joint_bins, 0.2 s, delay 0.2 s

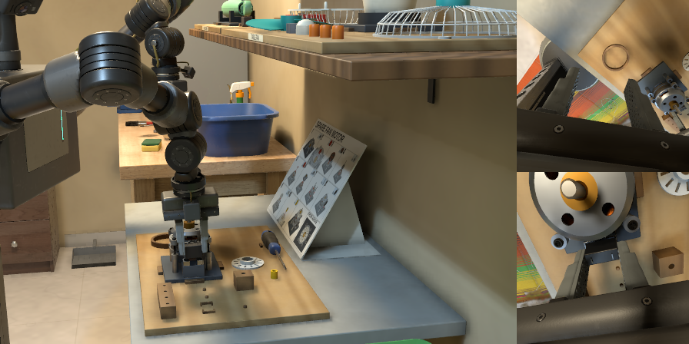R joints 111 19 -119 110 -56 10 -109, 488 -119 87, 1 11 -99, 94 33 4, 35. L joints 136 31 -100 135 -70 37 67, 361 182 282, 1 0 -100, 76 -65 0, 55. Torso joints 683. Base. Camera 822 -1457 558, -14 96 -22, 99 14 -1

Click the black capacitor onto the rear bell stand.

128 128 127 129 127 128 128 51 128 126 128 127 128 128 129 127 128 128 128 128
